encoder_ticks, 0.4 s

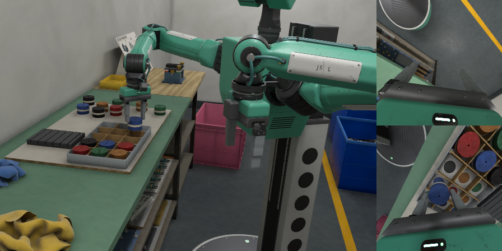R joints 102 57 -106 128 -89 82 -38, 448 -240 112, 0 0 -100, 95 31 0, 56. L joints 31 108 -16 126 112 -94 30, 357 467 268, 0 0 -100, 0 100 0, 110. Torso joints 572. Base. Camera 726 1153 594, -32 -89 -34, -95 32 5
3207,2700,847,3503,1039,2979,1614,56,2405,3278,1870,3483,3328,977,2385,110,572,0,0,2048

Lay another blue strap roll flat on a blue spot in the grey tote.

3201,2697,846,3506,1034,2973,1621,46,2406,3278,1869,3483,3328,978,2385,110,572,0,0,2048
